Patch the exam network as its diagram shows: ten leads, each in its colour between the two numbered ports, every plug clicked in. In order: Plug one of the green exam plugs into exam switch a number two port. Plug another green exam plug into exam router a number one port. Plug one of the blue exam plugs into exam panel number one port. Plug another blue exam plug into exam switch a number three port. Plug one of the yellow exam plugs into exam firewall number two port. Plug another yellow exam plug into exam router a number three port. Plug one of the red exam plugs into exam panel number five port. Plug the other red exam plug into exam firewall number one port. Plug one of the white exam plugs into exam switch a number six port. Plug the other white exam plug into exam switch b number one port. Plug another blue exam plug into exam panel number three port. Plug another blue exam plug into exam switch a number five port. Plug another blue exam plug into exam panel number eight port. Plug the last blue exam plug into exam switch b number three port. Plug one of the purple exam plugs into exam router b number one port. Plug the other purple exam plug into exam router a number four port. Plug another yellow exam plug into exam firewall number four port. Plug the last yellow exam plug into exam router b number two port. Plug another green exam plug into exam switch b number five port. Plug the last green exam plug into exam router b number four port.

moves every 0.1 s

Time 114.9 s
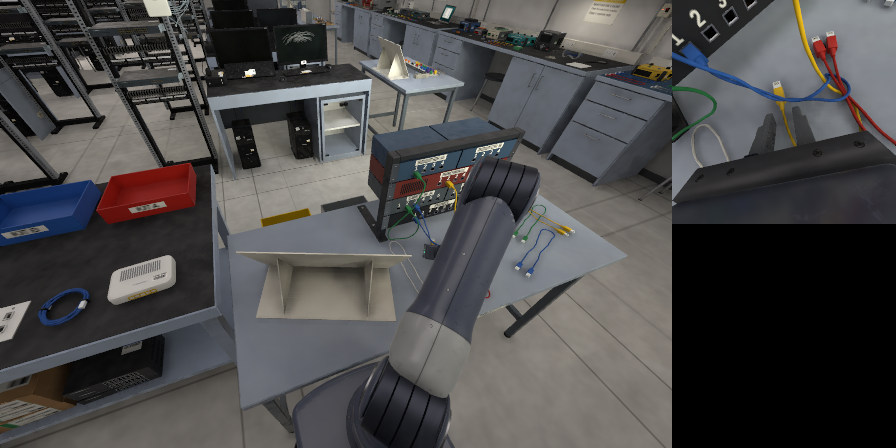C545 R584682399514570570598500480026e561561332 E480545

R500502504
R501501504
R501500505
R501500505
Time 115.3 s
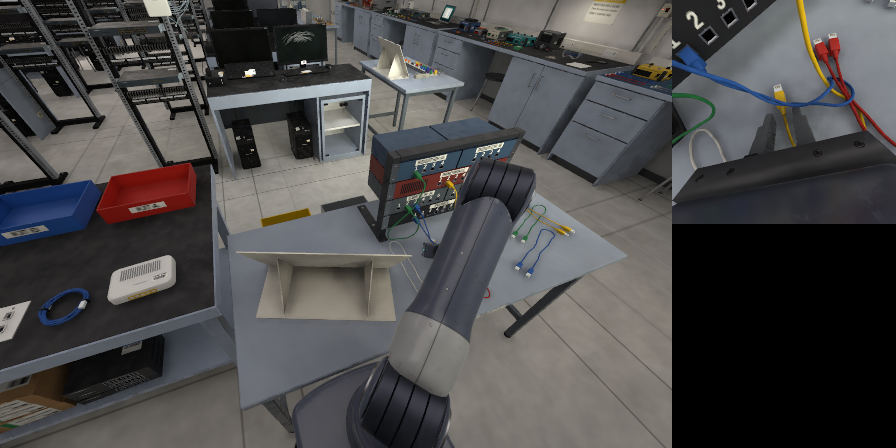C545 R585682402514570570598500480026e560563333 E480545

R501500505
R501499505
R501499505
R501499505
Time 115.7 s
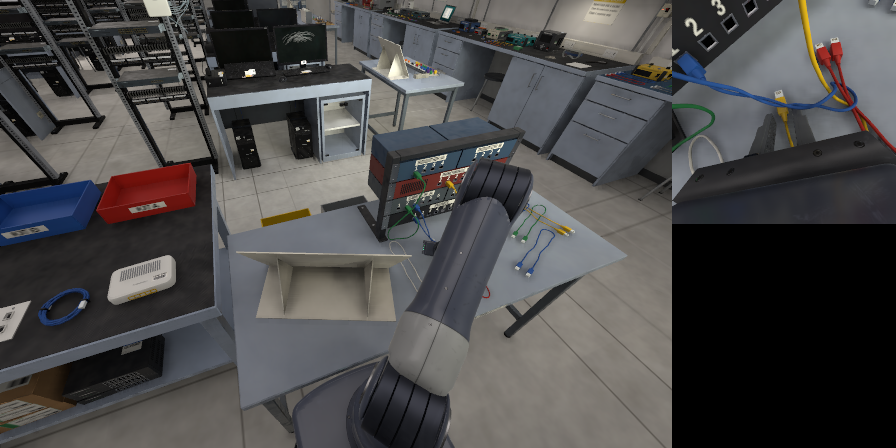C545 R585683404514570570598500480026e560563334 E480545

R501499505
R501499505
R501500505
R501499505
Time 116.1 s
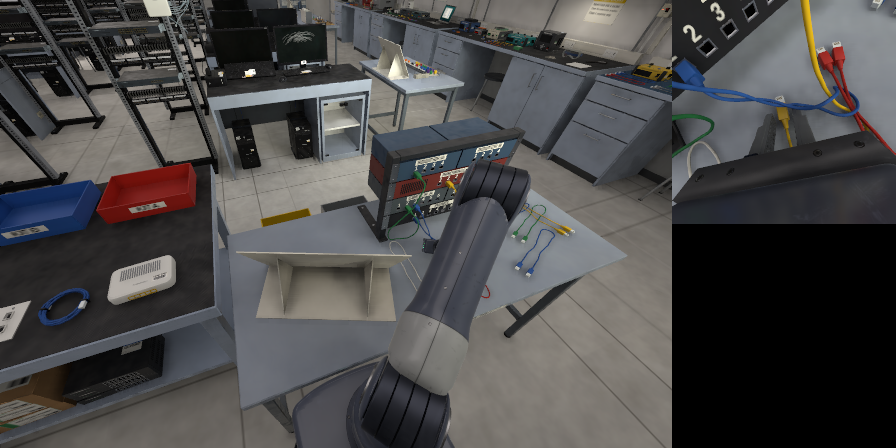C545 R586683406514570570598500480026e560564334 E480545

R500499504
hold
hold
R500499499500500500474
hold
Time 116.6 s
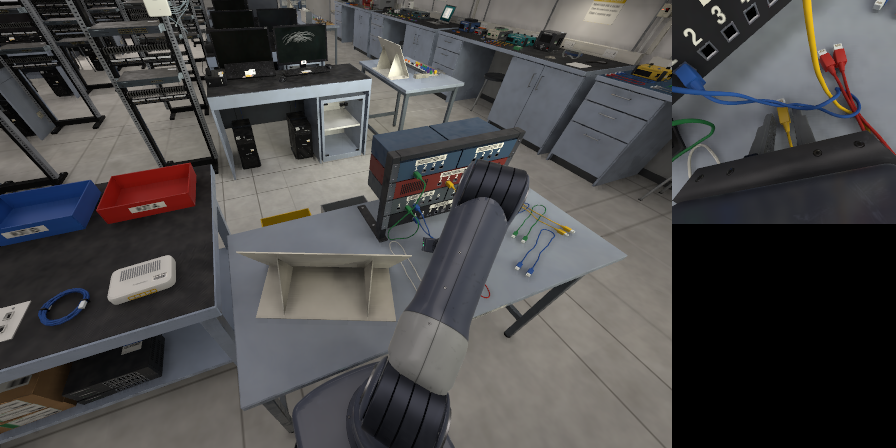C545 R586683407514570570598500480026e560565335 E480545

hold
hold
hold
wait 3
R499499497
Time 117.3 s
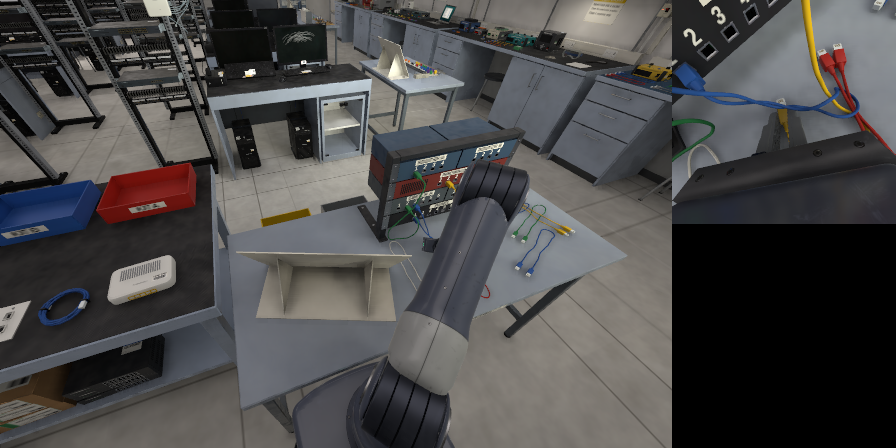C545 R586682407514570570598500480013e560565335 E480545

R498499494
R498498488
R497497484
R496497480
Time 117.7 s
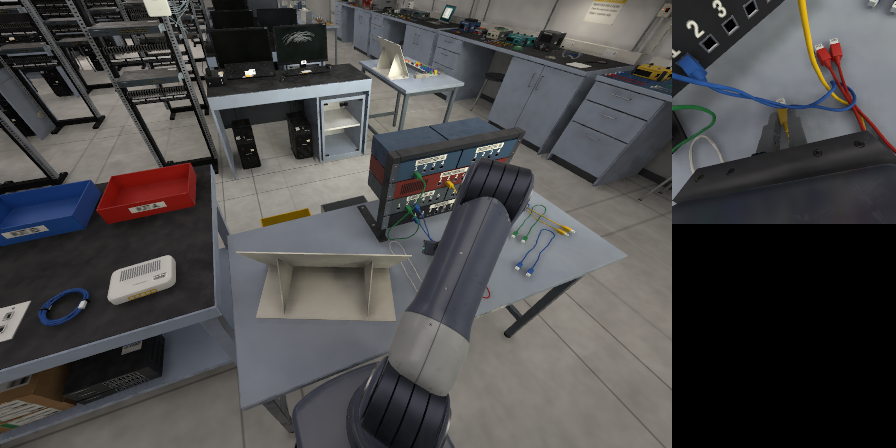C545 R585682403514570570598500480013e560563333 E480545

R495496478
R496491481
R497486486
R497476492500498500500
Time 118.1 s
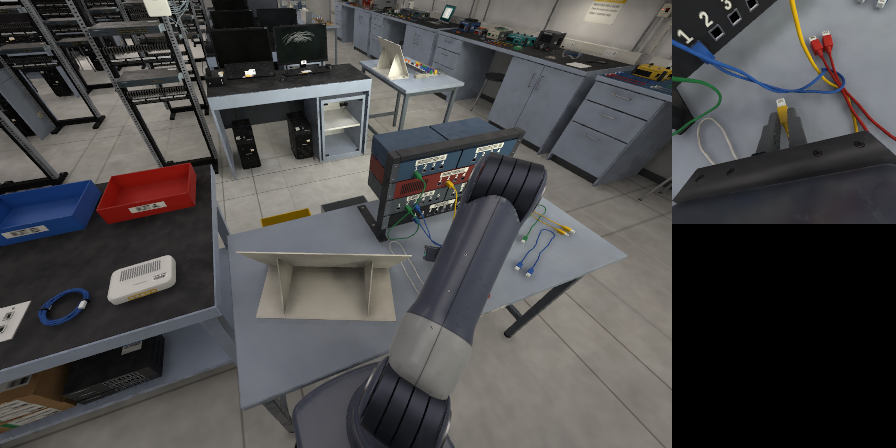C545 R583678395514570570598500480013e560558329 E480545

R498467498500496500500
R498460502500494500500
R497454506500491500500
R497448508500489500500
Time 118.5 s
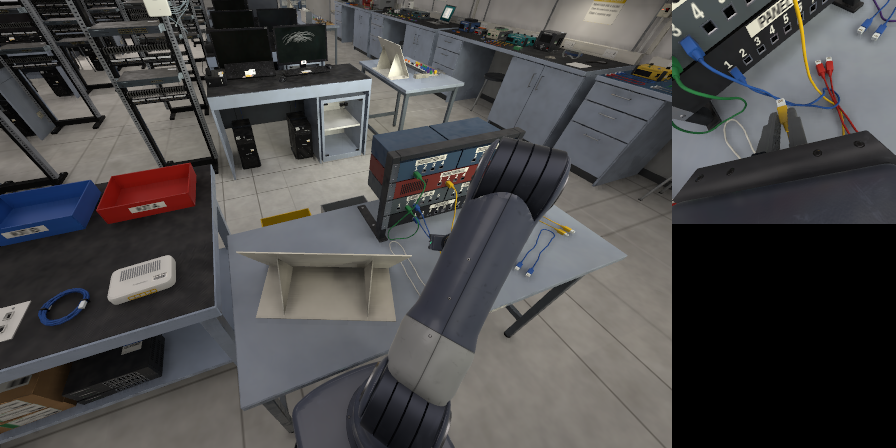C545 R582661396508570571599500490013e555547319 E480545

R497448507500488500500
R496447507500488500500
R496448507500488501500
R496448507500488501500
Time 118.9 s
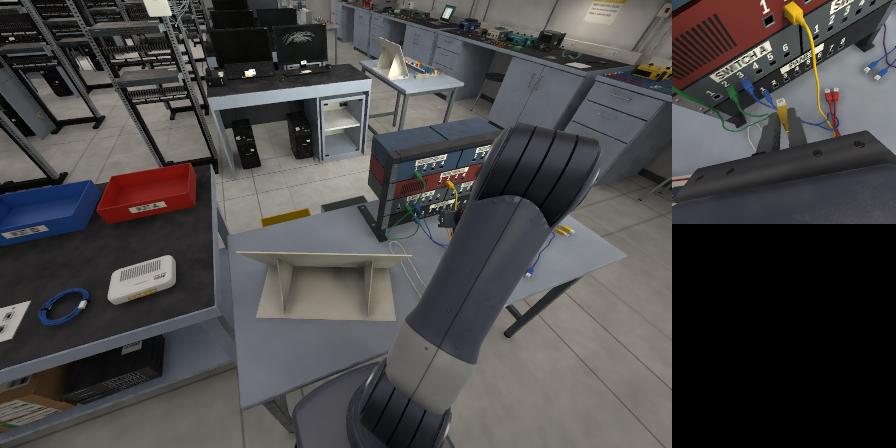C545 R581639399495570571600500507013e550538309 E480545

R496448507500488500500
R496448508500487500500
R497451508500488500500
R497459510500490500500
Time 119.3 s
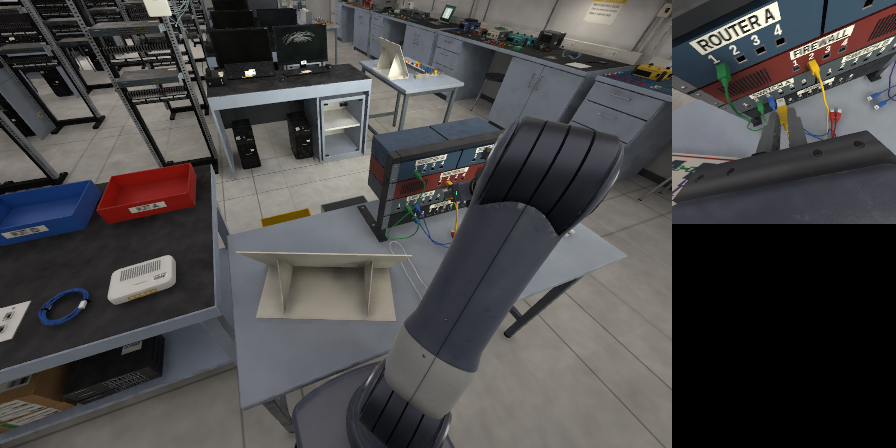C545 R580617403482570569597500525013e546534303 E480545

R496469512500492500500
R494484517500494500500
R493497519500497500500
R493505520
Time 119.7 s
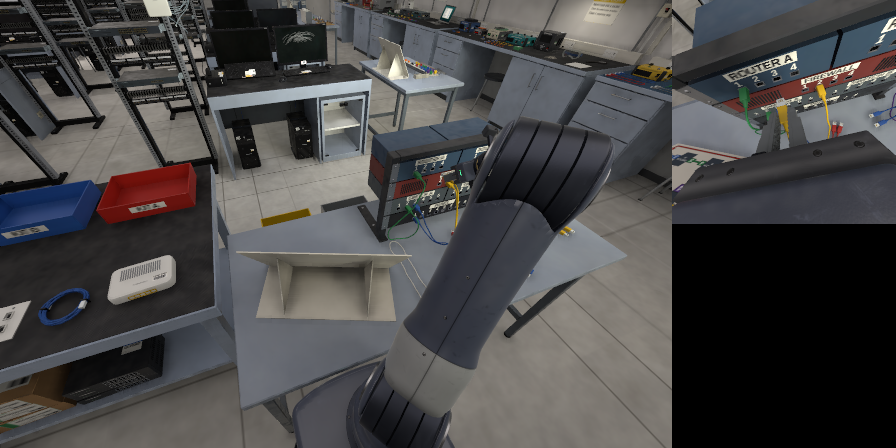C545 R577609409476571566594500534013e547535306 E480545

R494508518
R495507512
R496504507
hold
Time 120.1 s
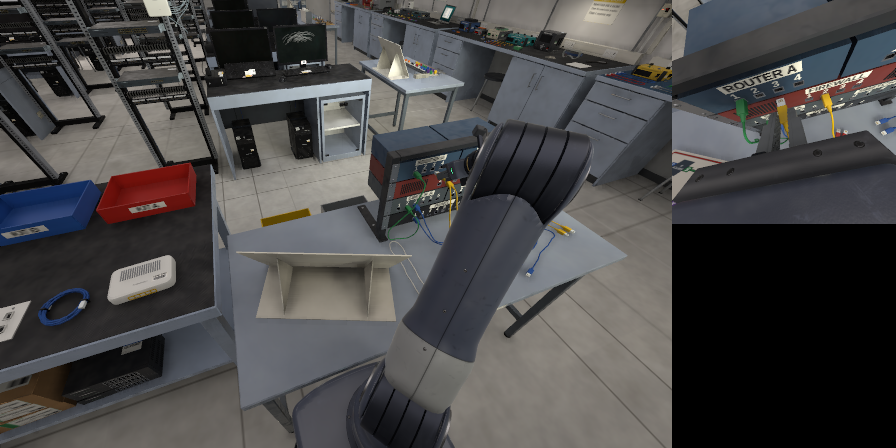C545 R575612415476571566594500534013e548538310 E480545

R500500500
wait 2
R499499500
R499499502
R498499504
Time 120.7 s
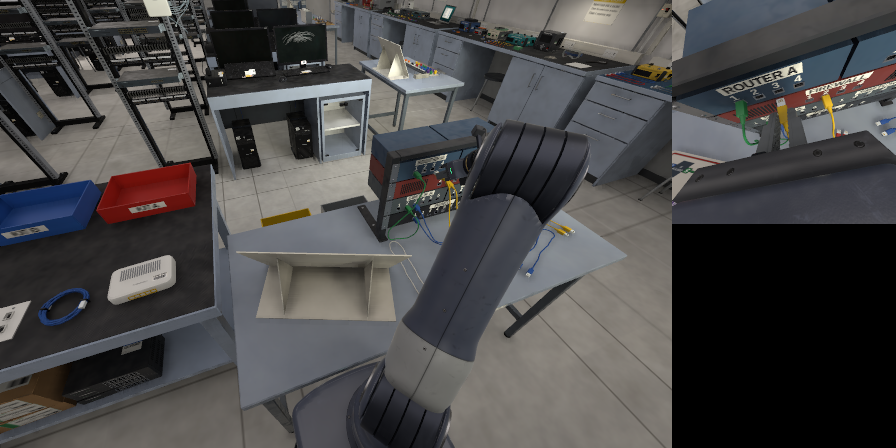C545 R575612416476571567594500534013e548538311 E480545

R498499505
R498499505
R498499505
R498499504
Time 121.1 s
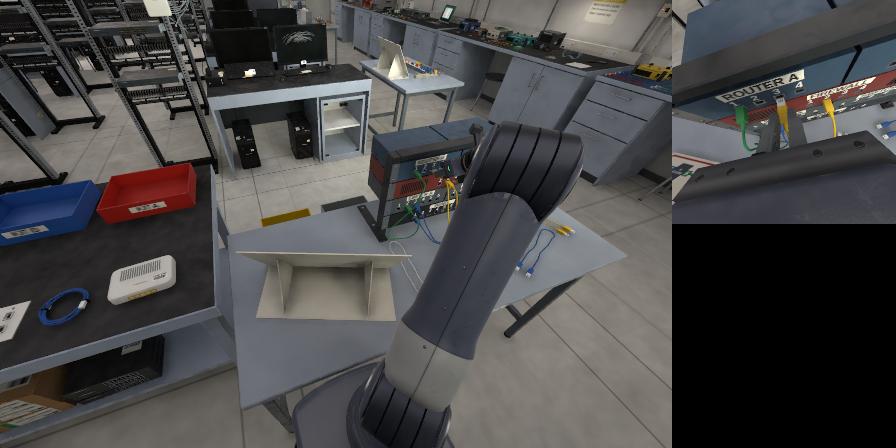C545 R574612418476571566594500534013e548539312 E480545

R498499504
R498499503
R498500503
R498500504
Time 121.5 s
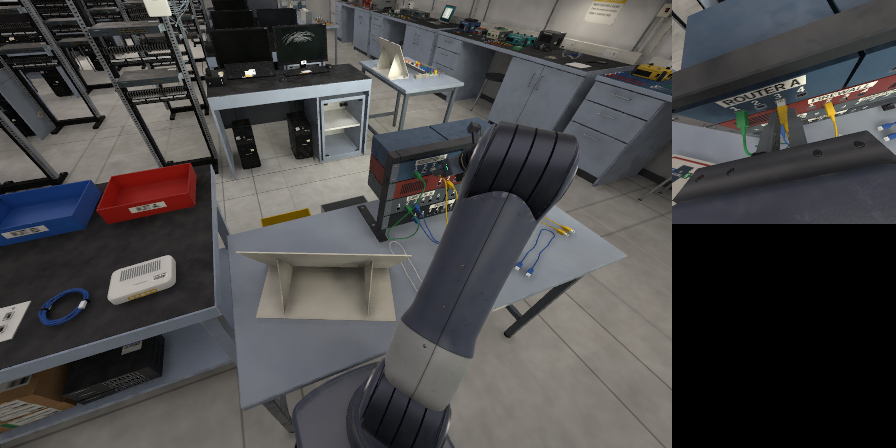C545 R574612420476571566594500534013e548539313 E480545

R498499505
R497500506
R497500506
R497500507
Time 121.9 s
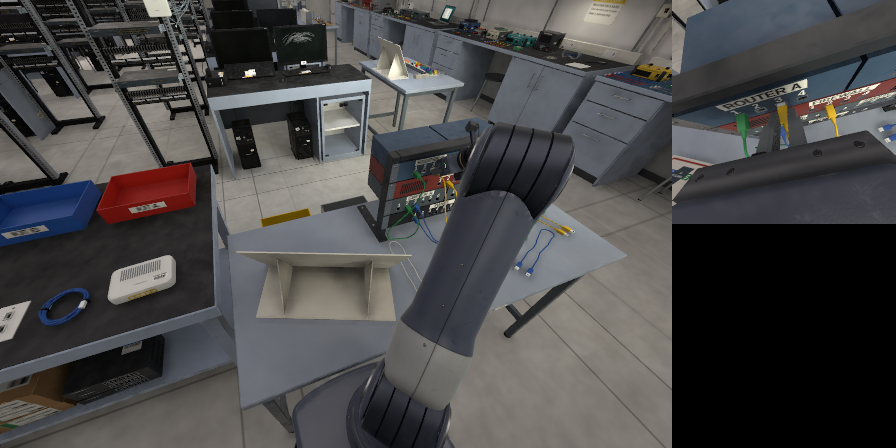C545 R573612422476571566594500534013e548540315 E480545

R496500508
R496500510
R496500509
R499500500500500500500
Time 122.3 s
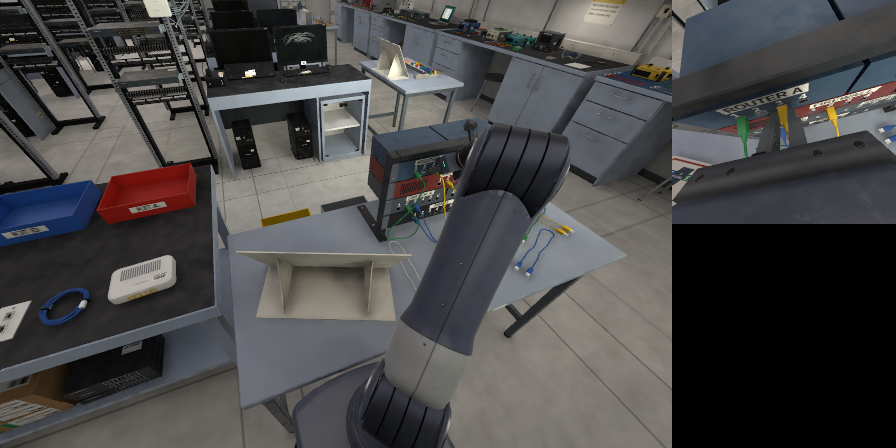C545 R573612423476572566594500534013e548541316 E480545

R499500500501500500500
hold
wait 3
R499500500
R500500498
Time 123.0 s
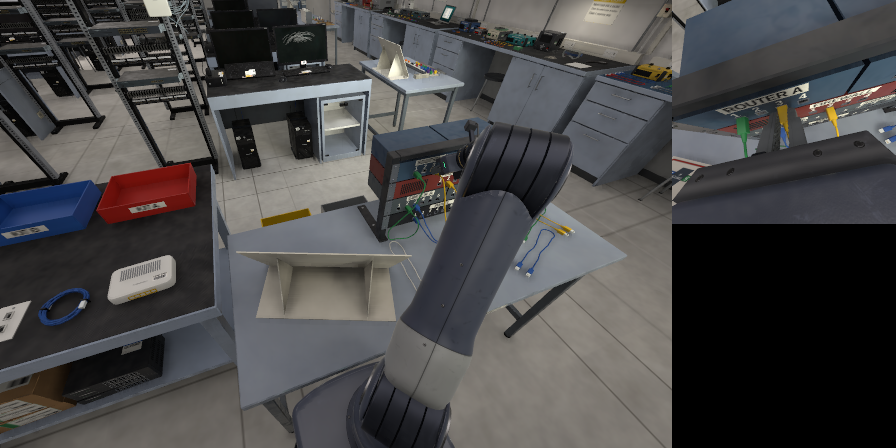C545 R573612422477571566594500534013e548540315 E480545

hold
hold
R500499498500500500500
hold
hold
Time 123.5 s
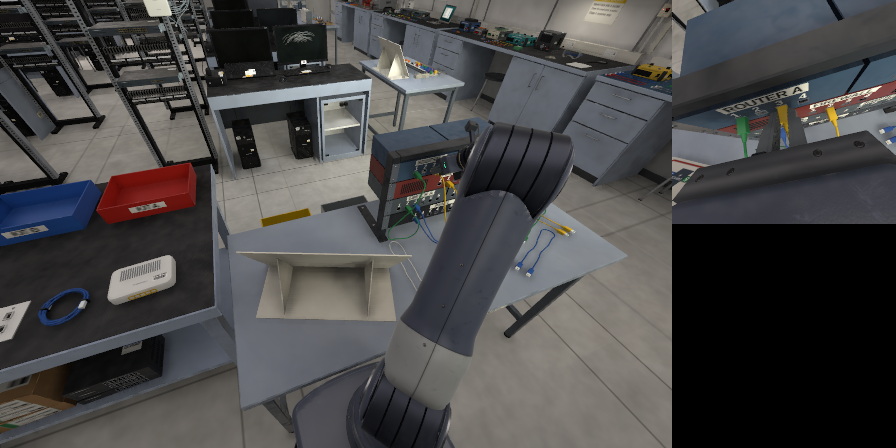C545 R573612422476571567594500533013e548540314 E480545

R500499498500499500514
R500499498500499500508
hold
hold
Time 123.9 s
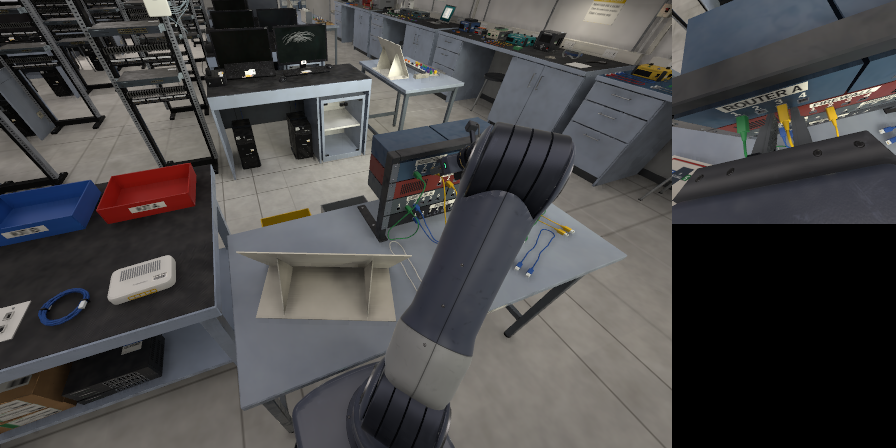C545 R573612422476571566594500534021e548540314 E480545

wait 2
R500499498
R501497495
R502492491500500500505
R504487486
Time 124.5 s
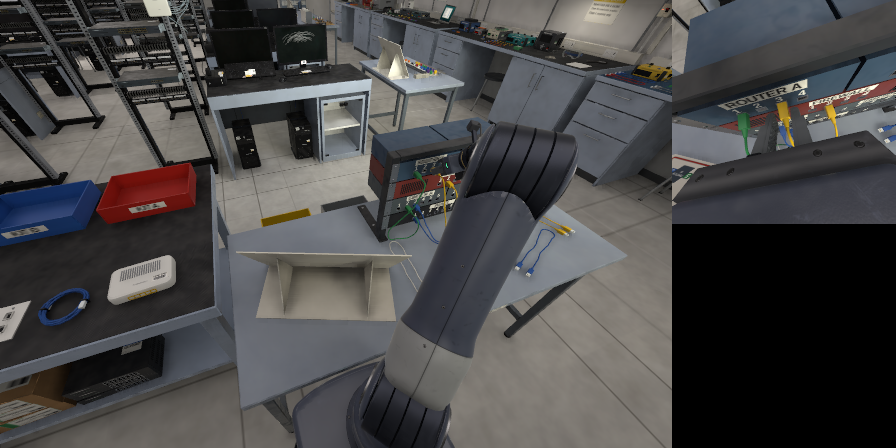C545 R574610420476571566594500534026e548539313 E480545

R507488483500501500500
R511492482500502500500
R516501483500504500483
R522514486501506500500
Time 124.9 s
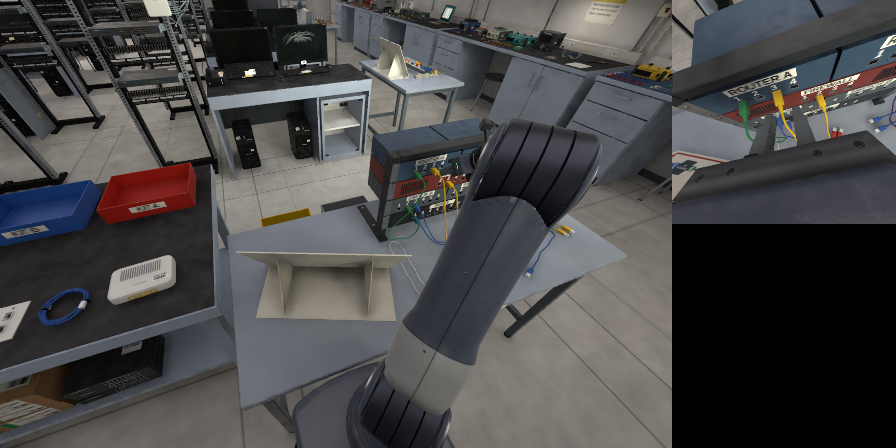C545 R579608413478571567595500531025e547536308 E480545

R527526490501508500500
R532536492501510500500
R534540493501511500500
R535542493502511500500
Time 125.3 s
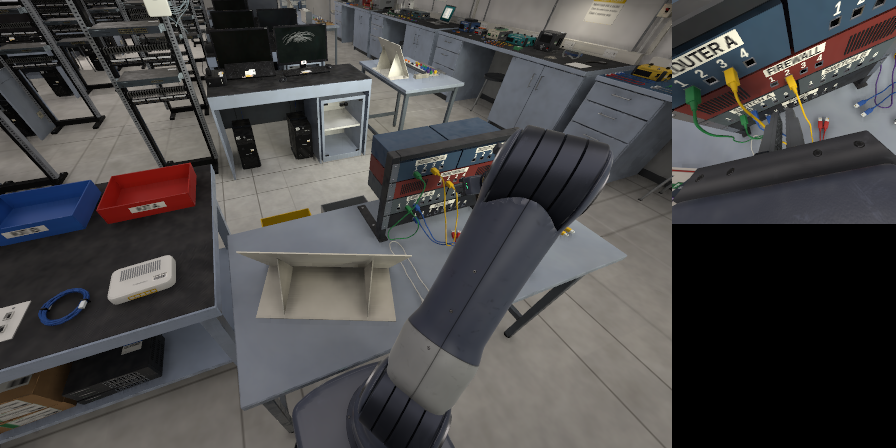C545 R592622409487569571598500517009e554540310 E480545

R534541493502511500500
R533542493501511500500
R529543494501510500500
R523545495501509500500
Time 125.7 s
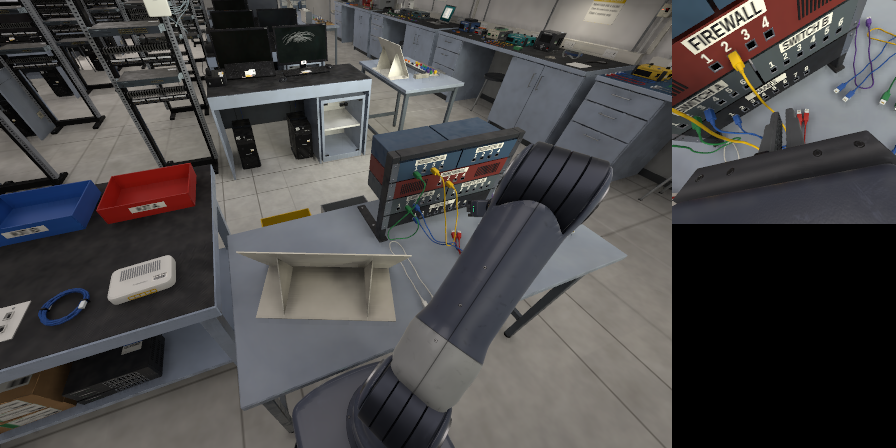C545 R606641407498568574600500502009e563548315 E480545

R515546499500507500500
R507544506498506500500
R500539512498506500500
R495532517498506499500
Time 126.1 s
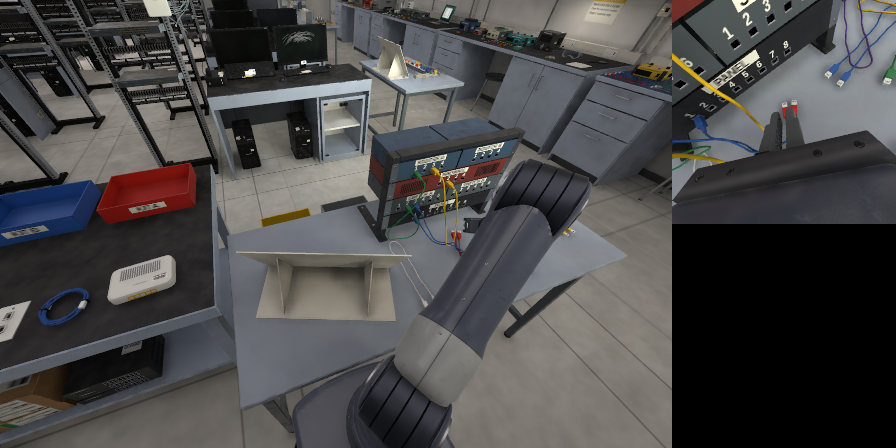C545 R610660409505569572600501492009e569558322 E480545

R494523518498505499500
R495513515498504500500
R497505508
R498501502
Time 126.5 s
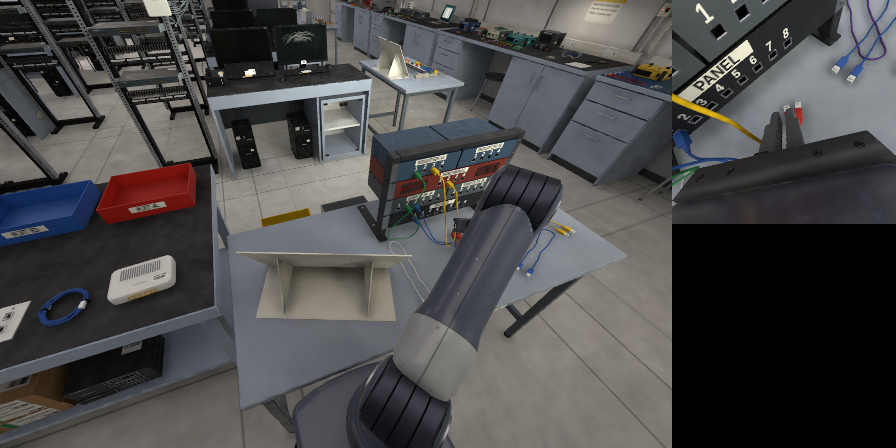C545 R608667415510571570599500486009e568564328 E480545

R499499500
hold
hold
R499504499500500500517
R497509497
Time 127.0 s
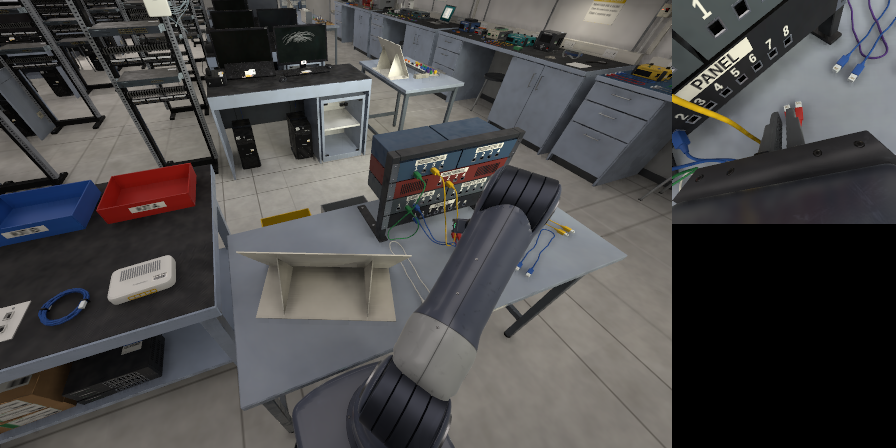C545 R608669415510571570599500486014e568564329 E480545

R496516496
R495520496500499500500
R495522496
R495519496
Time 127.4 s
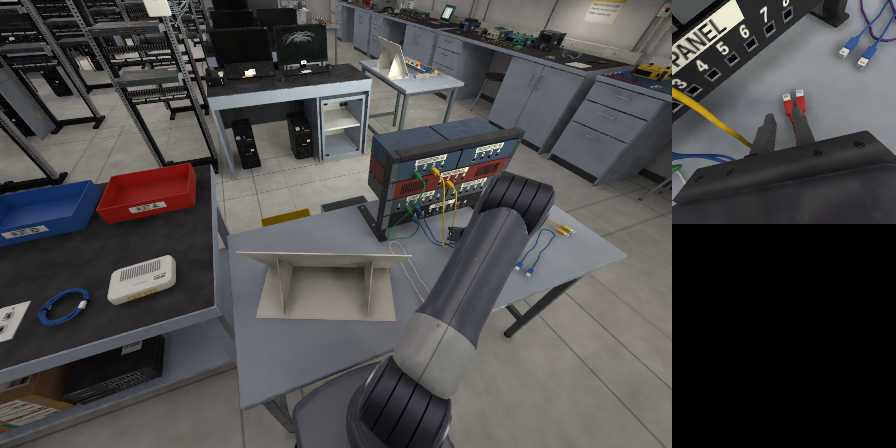C545 R606677414509571570599500487026e569568331 E480545

R497516497
R499512499
R499508499
R499505499500499500520
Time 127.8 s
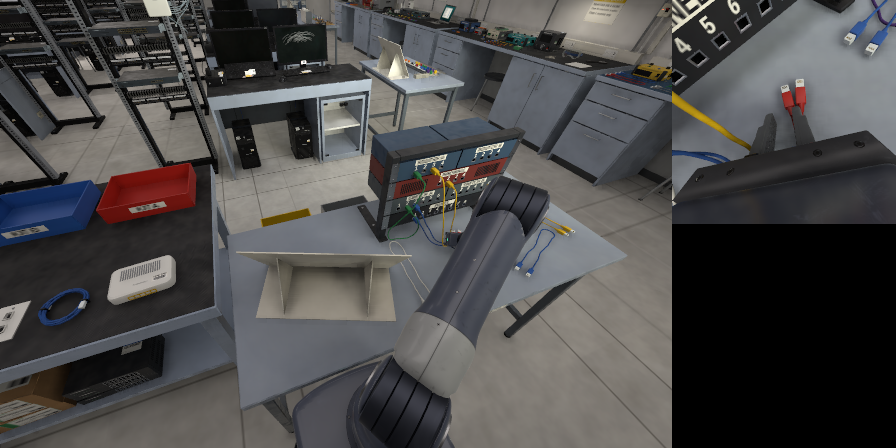C545 R606682413509571570599500487026e571572333 E480545

hold
hold
hold
hold
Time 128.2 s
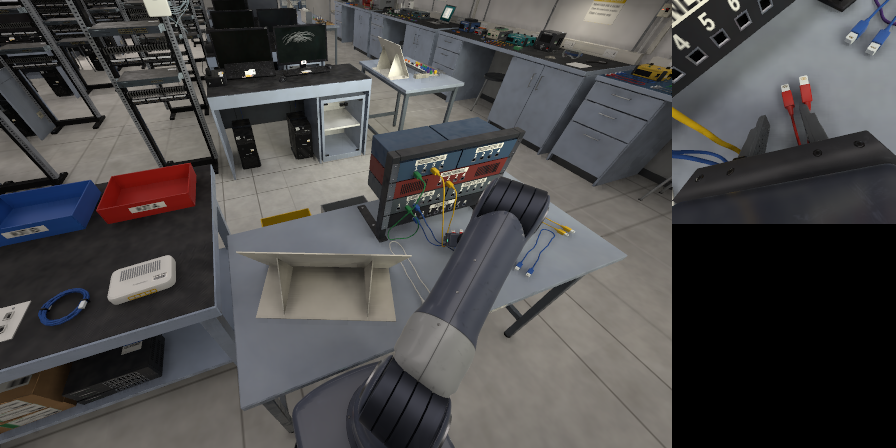C545 R606683413508571570599500488045e571572333 E480545

hold
R500500500
R502500499
R505499499
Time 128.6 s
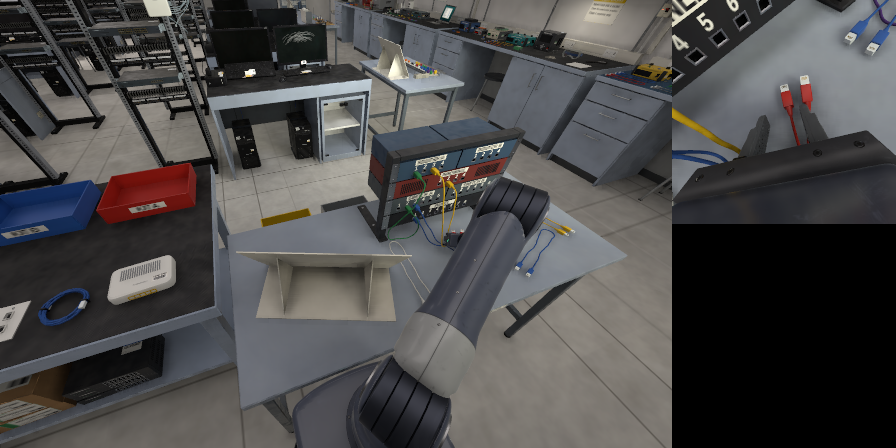C545 R606683413508571570599500488045e571572333 E480545

R506495499
R505490500500500500480
R503488505
R503488511
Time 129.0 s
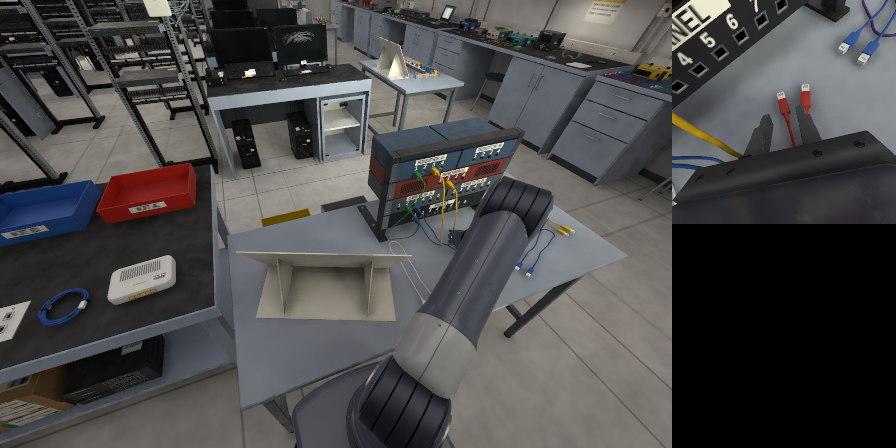C545 R608679415508571570599500488031e571571332 E480545

R502491512
R501494509
R500497505
hold
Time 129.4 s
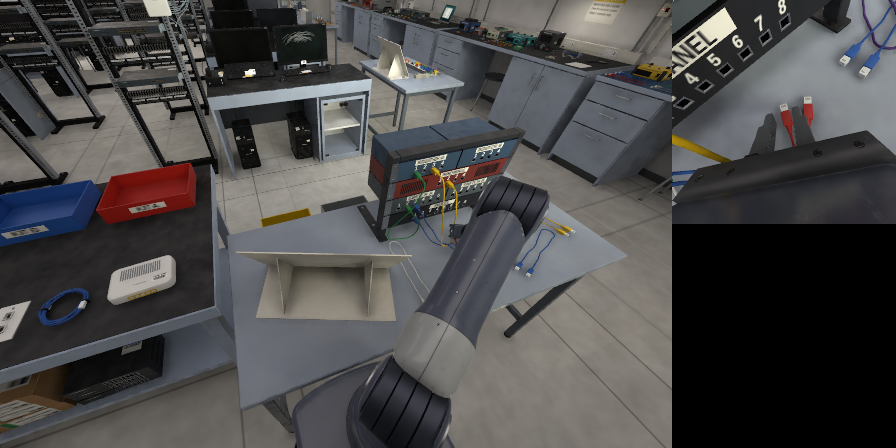C545 R609677419508571570599500488025e570572333 E480545

hold
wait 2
R499501500
R499503500
R498505500500501500500
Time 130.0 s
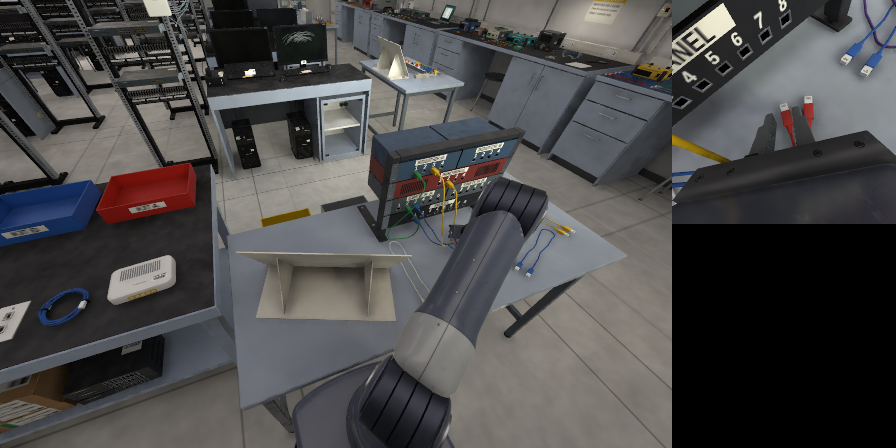C545 R609678419508571570599500488025e571573333 E480545

R498505500
R498505500
R500505500
R500505500
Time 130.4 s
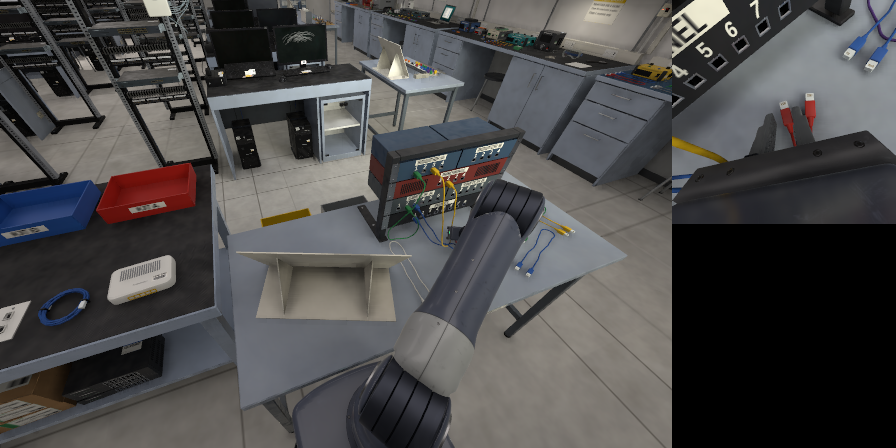C545 R608681419509571570599500487025e571574334 E480545

R500504500
R500503500
R499502499
R499501499
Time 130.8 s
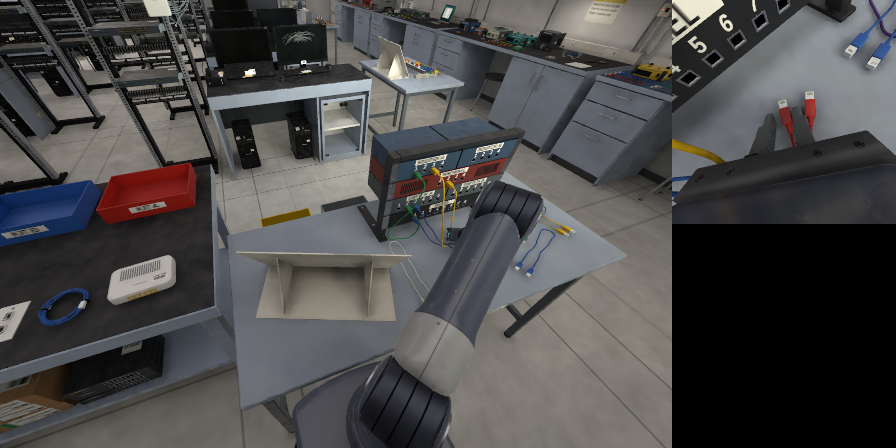C545 R608682419509571570599500487025e571576334 E480545

hold
hold
R500499499500500500475
hold
hold
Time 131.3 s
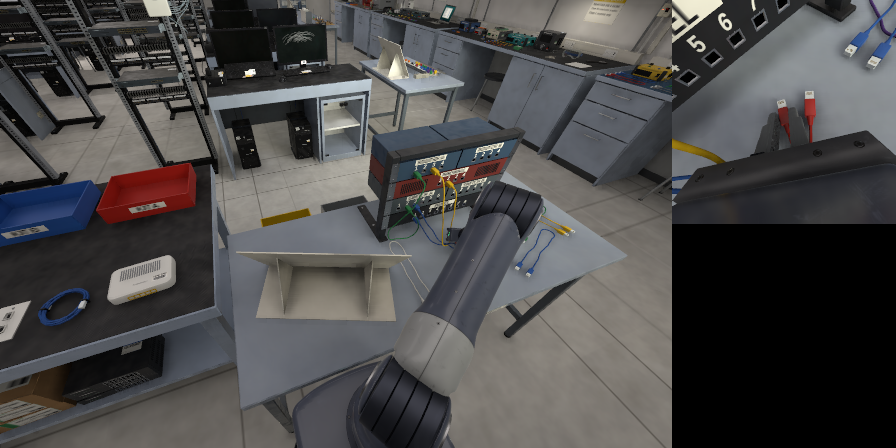C545 R609683419509571570599500487014e571576334 E480545

hold
hold
hold
R499496500
R499491499
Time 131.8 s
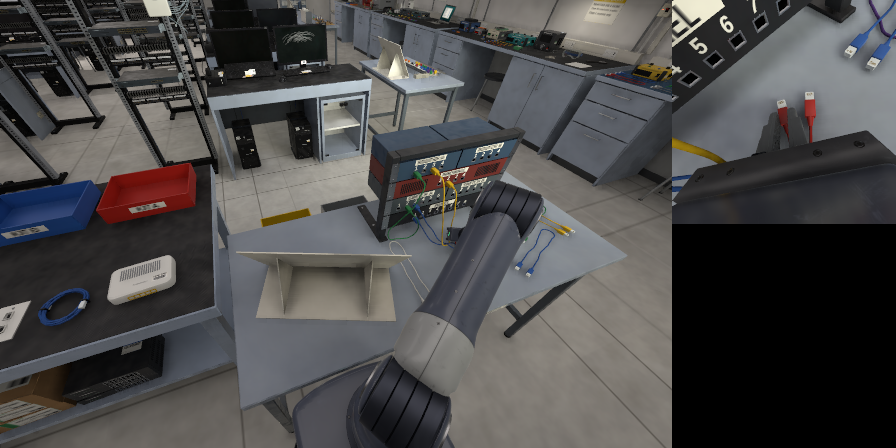C545 R608682419509571570599500487013e571575334 E480545

R500485496500499500500
R502481492500497500500
R503481484500494500500
R505482476501491500500
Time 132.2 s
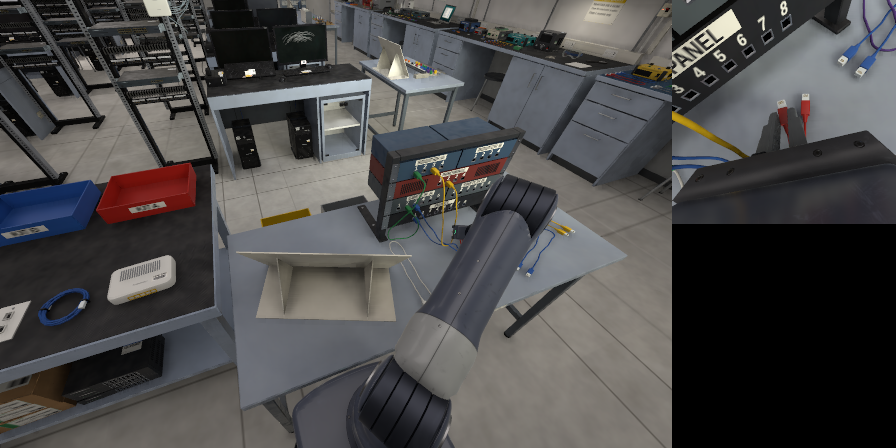C545 R610674414504571570600500494013e571570330 E480545

R508480474501487500500
R508478478501484500500
R502475492500483499500
R494475506500483499500
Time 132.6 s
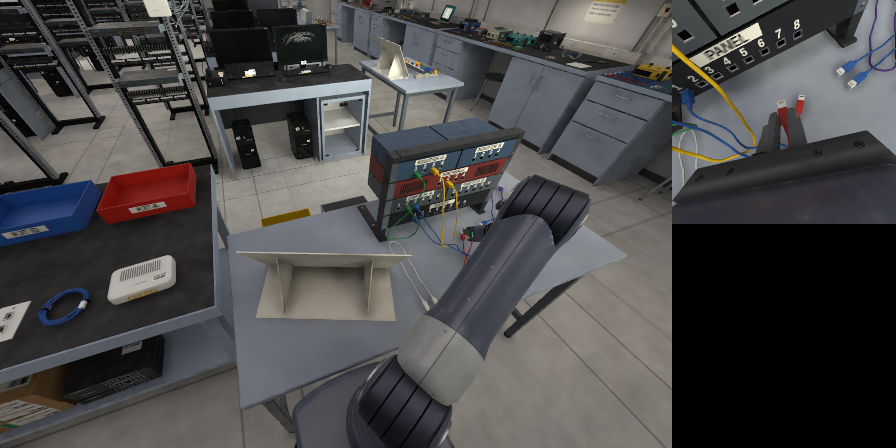C545 R611664408488570570599499517013e575565323 E480545

R486481518499485500500
R481488525499487500500
R482497527500491500500
R486504525500496500500
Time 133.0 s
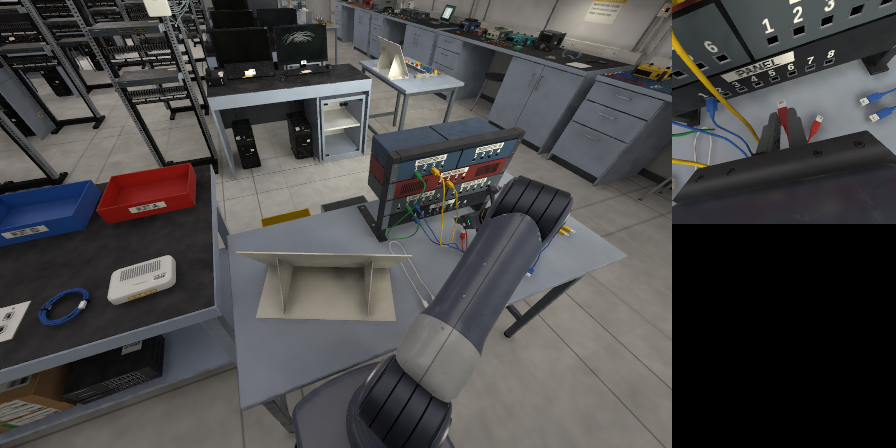C545 R605661419477571566594500533013e574568327 E480545

R490508521500499500500
R492508518
R495506512
R496503507
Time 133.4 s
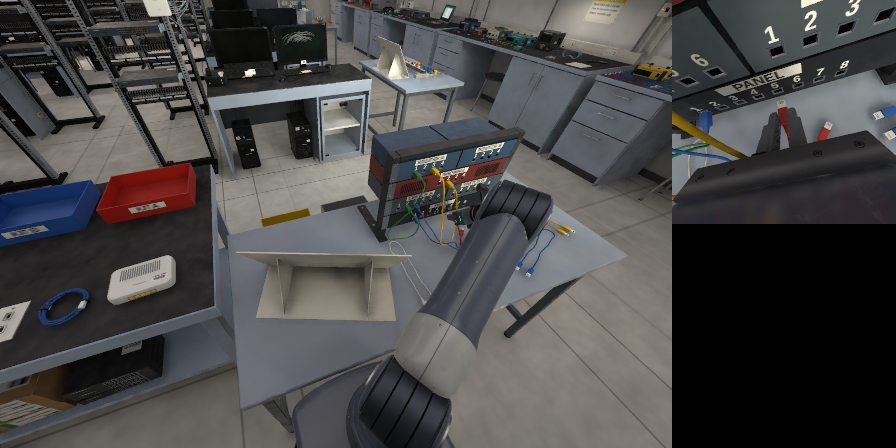C545 R602664426477571566594500534013e573574332 E480545

R498501503
hold
hold
hold
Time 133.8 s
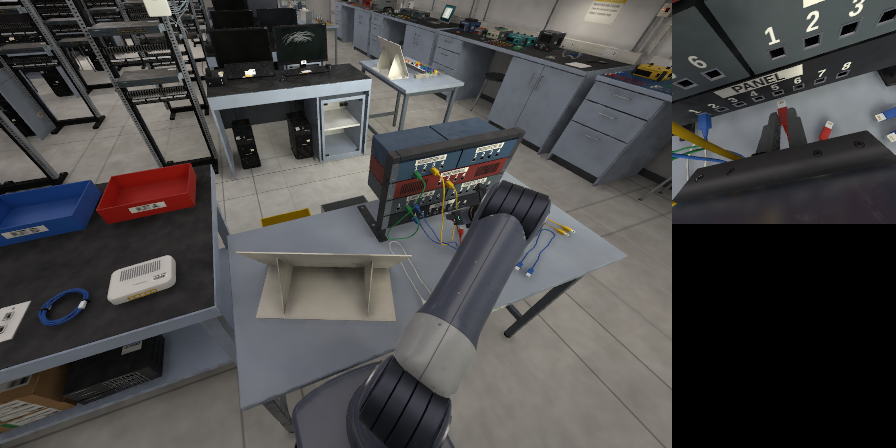C545 R602665426477571566594500534013e572574333 E480545

hold
hold
hold
R500498499
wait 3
R499499500
R498499501
